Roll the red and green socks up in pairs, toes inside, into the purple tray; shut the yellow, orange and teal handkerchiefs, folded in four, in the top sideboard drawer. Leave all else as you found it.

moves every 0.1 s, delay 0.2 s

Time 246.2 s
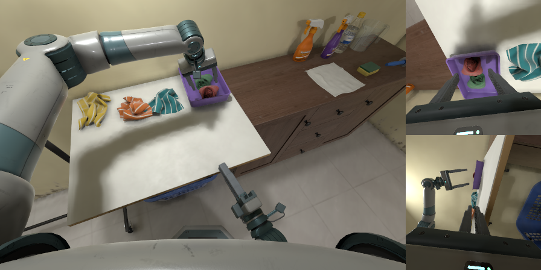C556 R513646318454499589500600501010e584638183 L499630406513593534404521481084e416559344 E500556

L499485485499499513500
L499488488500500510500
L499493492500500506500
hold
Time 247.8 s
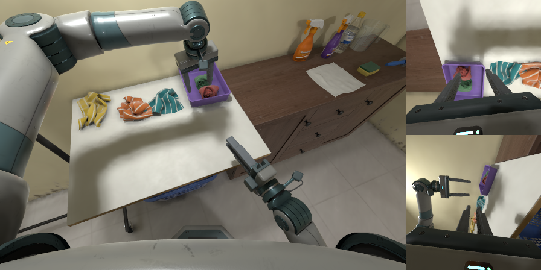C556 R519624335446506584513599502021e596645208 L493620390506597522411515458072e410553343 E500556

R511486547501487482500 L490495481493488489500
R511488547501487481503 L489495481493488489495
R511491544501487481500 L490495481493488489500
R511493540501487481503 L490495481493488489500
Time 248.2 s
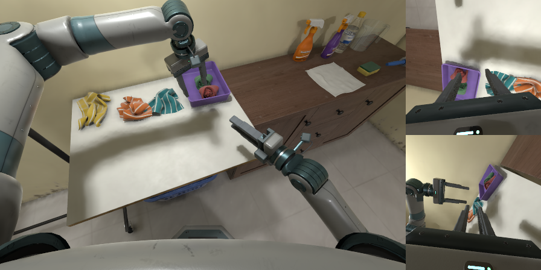C556 R523619351437518575534594506028e618638241 L489618383516597516421522444067e400556340 E500556

R511496533501488481500 L490495482494488489500
R510499527501488481500 L489496482494488489495
R509501521501487481500 L490496482494488489500
R509502518501487481500 L489497482493488489500
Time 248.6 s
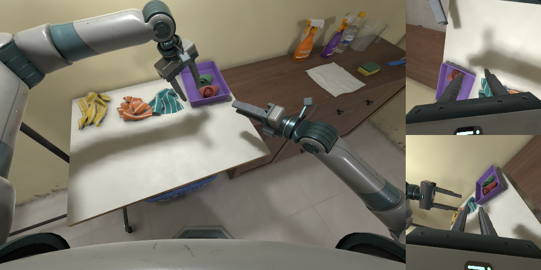C556 R527618364432532566553584514031e633620265 L486617377527596512433528431062e390559335 E500556

R509503516500487481500 L490497482493488489500
R508504515500487481504 L490498482493488489497
R508503513501487481500 L490497483494488489507
R508503512501487481500 L490498483494488489500
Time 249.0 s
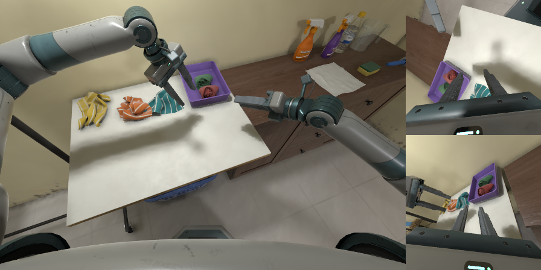C556 R530619370431547555568570524034e639606279 L483616371538592510448529420059e380563329 E500556

R508503511501488481500 L490498483493488489500
R507503510500488481503 L490498482493488489500e475509479
R507503509501487481500 L490498483493488489500e475508478
R507503508501487481500 L490498483494488489497
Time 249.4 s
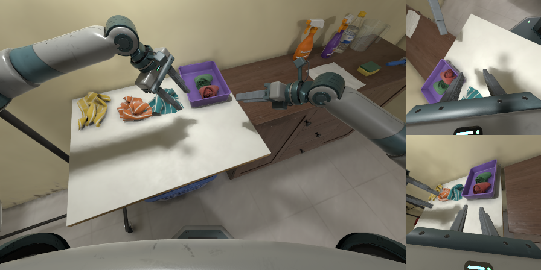C556 R533621375436562546577553536038e638598289 L479616366548587509465528411059e371567322 E500556

R507503506501487481500 L490499483494489489500
R507503505500487481500 L490499483494489489500
R508503504500488481500 L489499484494488489500
R507504502501488481504 L490499484494488489497
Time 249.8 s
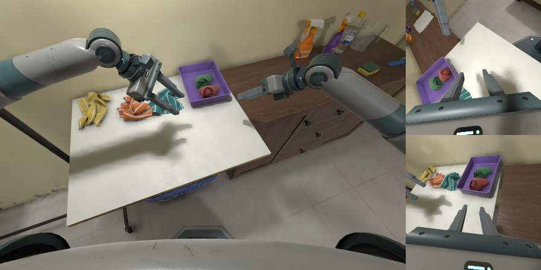C556 R536622378445575537580534549038e635592299 L476616360558581510482525405056e362570313 E500556

R507505501501488481500 L490499483493488489507
R507506501501487481500 L490499483493488489500
R507507502501487481497 L489500484494488489500
R508507502501487481500 L489500484494488489500
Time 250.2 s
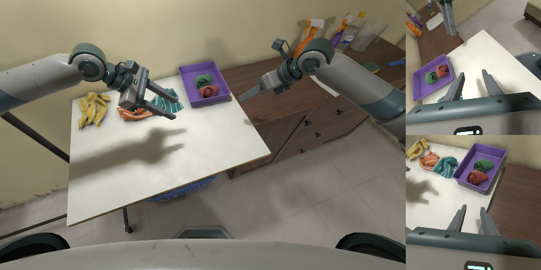C556 R538624379458586530577516562042e631587307 L472616355566574514499519402053e354573303 E500556

R508507501501488481500 L489501484494488489500
R508507501501488481500 L490500484494488489497
R506509500501488481500 L490501484494489489507
R507509500501488482500 L490501485494489489500
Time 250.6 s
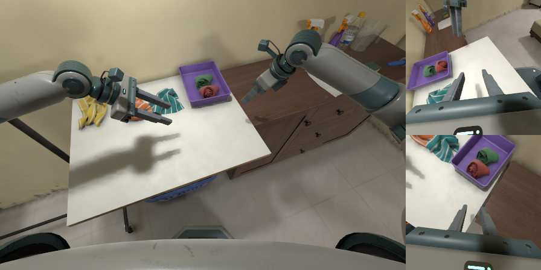C556 R541627379475593526568498573039e626583314 L469616350573566519516510402050e347575292 E500556

R505507500500490484500 L491501487495490491500
R505505500500492488500e488491513 L494501490496492493500
R502502499500495493500 L497500493
R502501499
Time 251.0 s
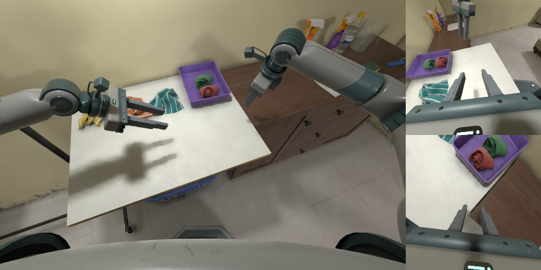C556 R543630380490597524556486581039e621580320 L465617346577559524529502404050e342575282 E500556

hold
hold
hold
hold
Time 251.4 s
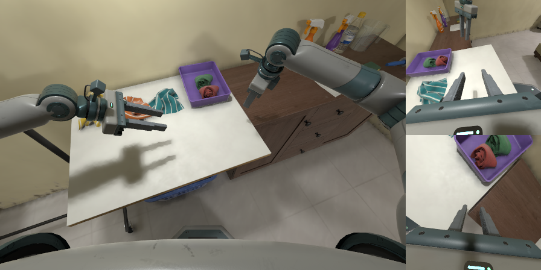C556 R543630380492597524554484582039e620579320 L465617345578558525530500405050e342575281 E500556

hold
L501499499
L502500499
hold
hold
L501499499
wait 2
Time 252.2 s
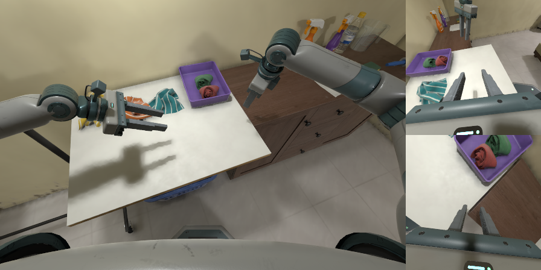C556 R543630380492597524554484582039e620579320 L465617345578558525530500405050e342575281 E500556

B500500504
B502500516
B504501533
B505502548
R499499500500500499500 L498500500500500499500 B505502558
R499499499 B506502564
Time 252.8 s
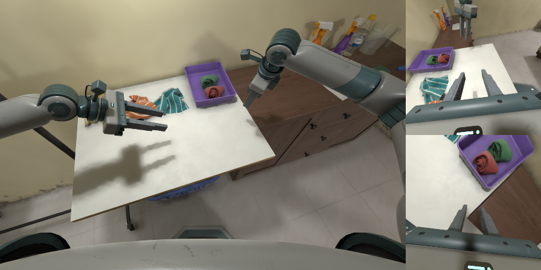C556 R543631380492597524554484582039e617580323 L465617345578558525530500405050e340575279 E500556

B506502564
B506502559
B505501549
B503501535
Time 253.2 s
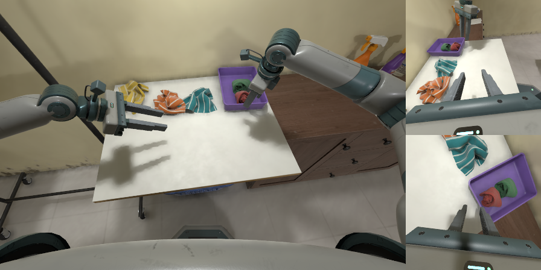C556 R543631380492597524554484582039e618579323 L465617345578557525530500405050e341575278 E500556

B501501517
hold
hold
L502499499
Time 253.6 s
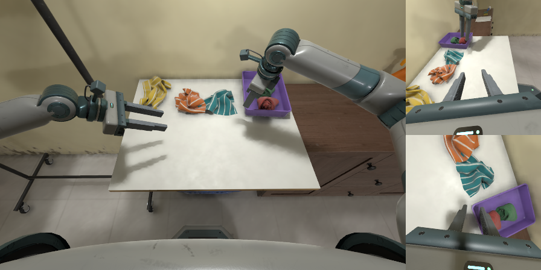C556 R543631380493597524554484582039e621579320 L465617345578557525530500405050e342575281 E500556

hold
hold
hold
hold
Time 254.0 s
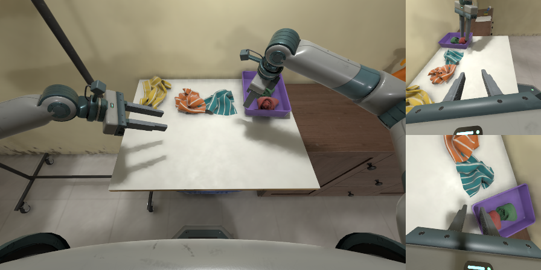C556 R543631380492597524554484582039e620579320 L465617345578557525530500405050e342575281 E500556

R498499500500496499500
R496500502499492499500
R492500505498486498500
R490501506497482497500
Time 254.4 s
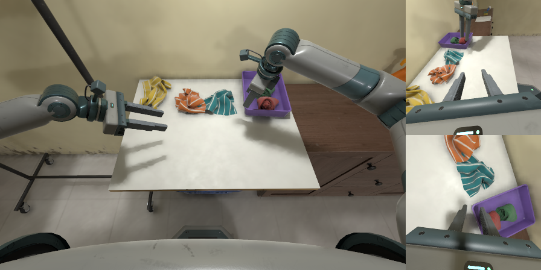C556 R542631380492597523551484585039e619579321 L465617345578557525530500405050e342575281 E500556

R489502506496480496500
R490504506496479496500
R490505505497479496500
R491506505497478496503
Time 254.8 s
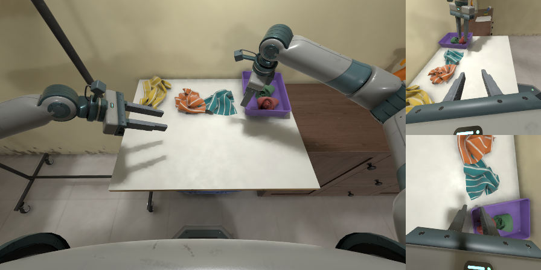C556 R539632383492598517530486595039e615578325 L465617345578557525530500405050e342575281 E500556

R492507504497478496500
R493508504497478496496
R494509503497479496500
R495509502497479496500
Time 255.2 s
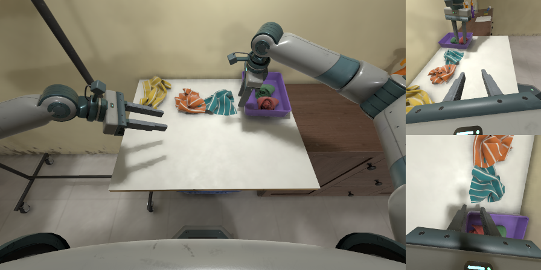C556 R536635385493599511503489599038e610577328 L465617345578557525530500405050e342575281 E500556

R496510502497479496500
R497512501496478496500
R498512501496478496500
R499513500497479496497
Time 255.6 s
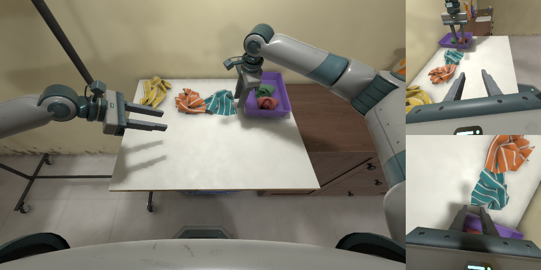C556 R534638386496600505476494597038e605577331 L465617345578557525530500405050e342575281 E500556

R500516499498481496500
R501520499499484497500
R500525499499488499500
R501527499500492500500
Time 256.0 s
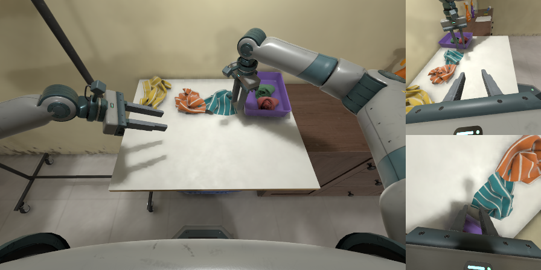C556 R534644386500600501454499589035e601578333 L465617345578557525530500405050e342575281 E500556

R501524499500495500500
R501518499500496500500
R501510499
hold
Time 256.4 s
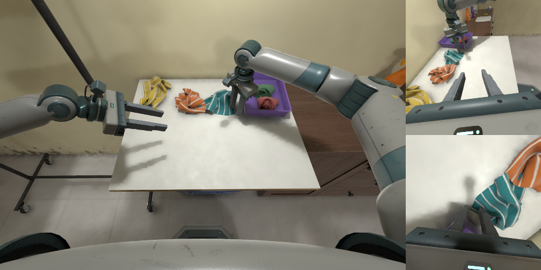C556 R533653386500600500447500585035e599582332 L465617345578557525530500405050e342575281 E500556

hold
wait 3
R500500499
R500501499
R501502499
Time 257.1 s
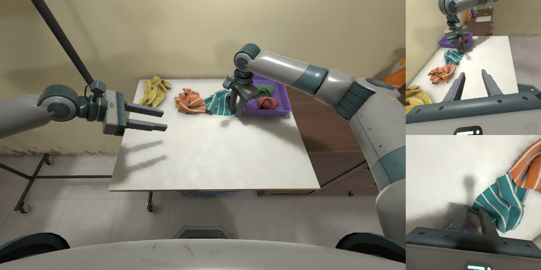C556 R534654386500600500446500584035e599582332 L465617345578557525530500405050e342575281 E500556

R501502499
hold
hold
R501501499500500500465
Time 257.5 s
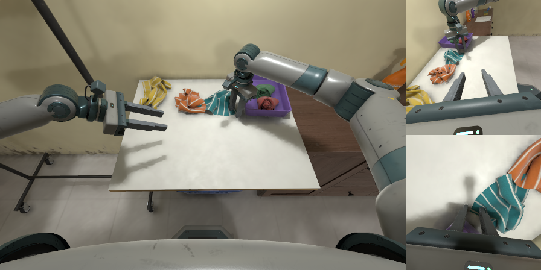C556 R534655386500600500446500584035e599583332 L465617345578557525530500405050e342575281 E500556

hold
hold
hold
hold
hold
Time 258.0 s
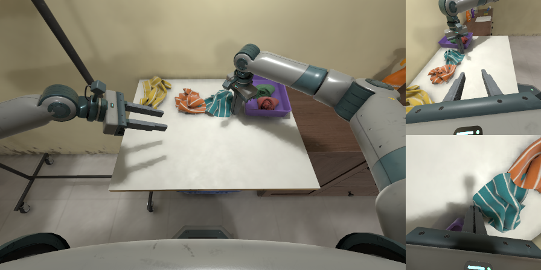C556 R533654386500600500446500584002e600583332 L465617345578557525530500405050e342575281 E500556

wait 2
R501497498
R500494497
R500488497
R499483497
R499480497
R499480497
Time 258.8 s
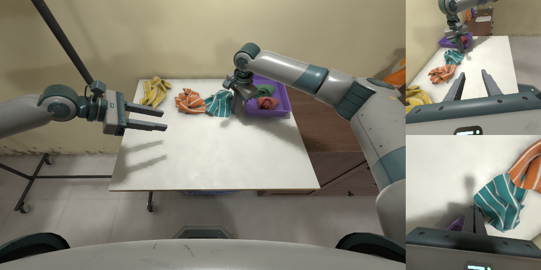C556 R533652385500600500446500584002e600581332 L465617345578557525530500405050e342575281 E500556

R500483497
R500487497
R500492498
hold
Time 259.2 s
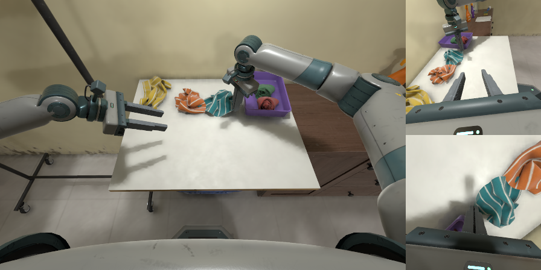C556 R533646385500600500446500584002e601579333 L465617345578557525530500405050e342575281 E500556

hold
hold
hold
hold
R501499499
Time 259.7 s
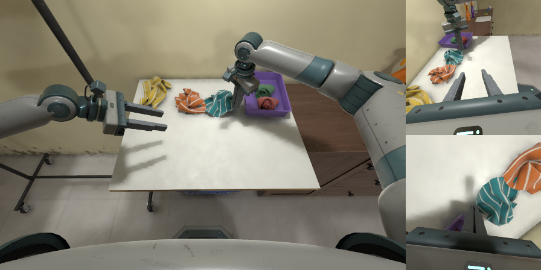C556 R533645385500600500446500584002e600578333 L465617345578557525530500405050e342575281 E500556

R502499499
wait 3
R500494496500501500500
R499488492500503500500
R498479488500504500500
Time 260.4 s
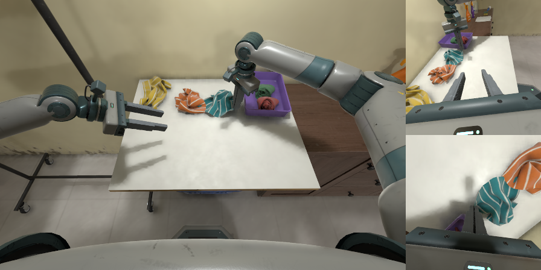C556 R533645385500600500446500584002e601578333 L465617345578557525530500405050e342575281 E500556

R497474485500506500500
R496470484500506500500
R496469483499507500500
R497468483499507500500
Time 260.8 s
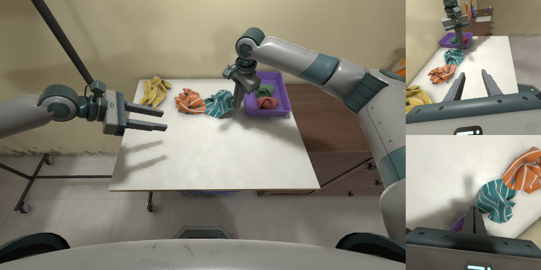C556 R532638381500600500450500587002e602575333 L465617345578557525530500405050e342575281 E500556

R497469482499507500500
R497469482499507502500
R496469482499507504500
R496470482498507508500
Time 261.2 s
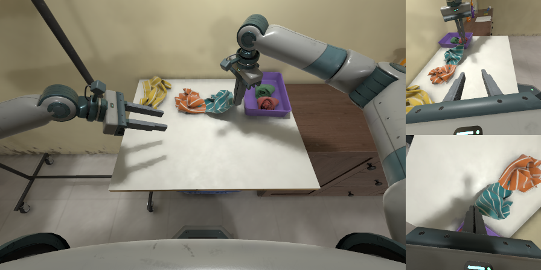C556 R530627375500600500458500591002e604571333 L465617345578557525530500405050e342575281 E500556

R495470483498507511500
R495470483497507513500e518496491
R495470483497507514500e521496489
R494471483497507515500
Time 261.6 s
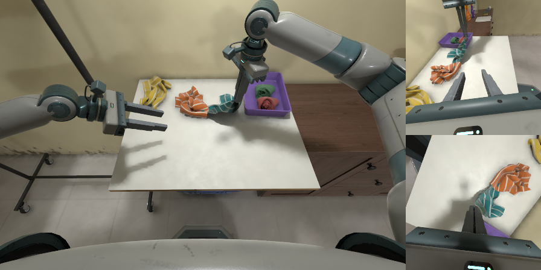C556 R528617369490600499466498594002e609569331 L465617345578557525530500405050e342575281 E500556

R494471483497506515500
R494471483497506515500
R494470483497507515500
R494470484497507515500
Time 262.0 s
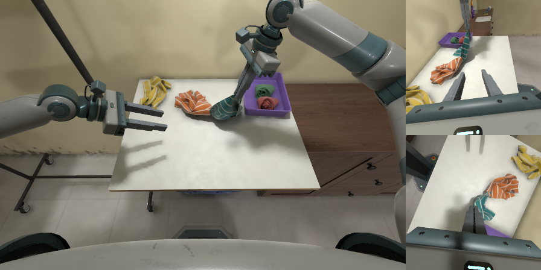C556 R526606364473596497474496597002e616568326 L465617345578557525530500405050e342575281 E500556

R494470484497507515500
R494469485497506515500
R494469485497506515500
R493468485497507515500
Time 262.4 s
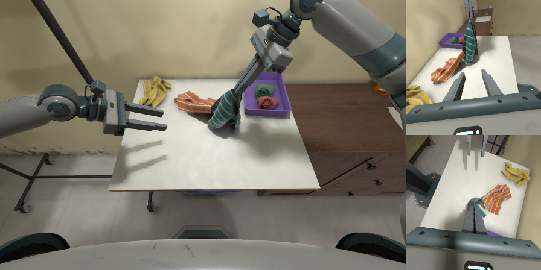C556 R524596359456590497484495599002e622569322 L465617345578557525530500405050e342575281 E500556

R492468485497507515500
R491467486497507515500
R491467486497506515500
R491467487497506515500
